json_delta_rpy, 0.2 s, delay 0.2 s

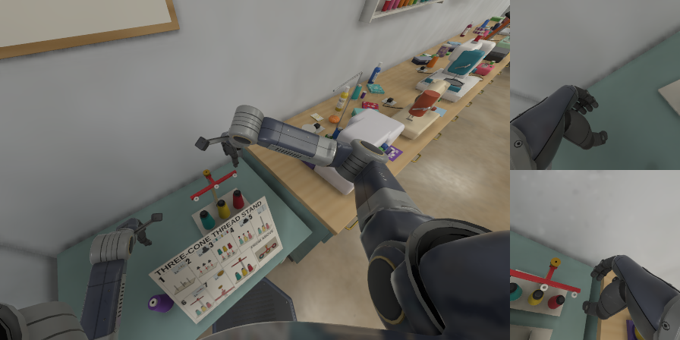R 521 1 383, 0 0 -100, 96 26 0, 50, tips 15 15 124, 24 79 126, 6 79 125, -10 40 66, -21 39 59. L 369 351 188, 0 0 -100, -82 -57 0, 50, tips 15 -15 124, 21 -79 126, 4 -79 125, -12 -80 122, -27 -82 109. Base. Camera 108 -12 822, 61 -10 -78, -16 -99 0

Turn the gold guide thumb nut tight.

{"done": true}
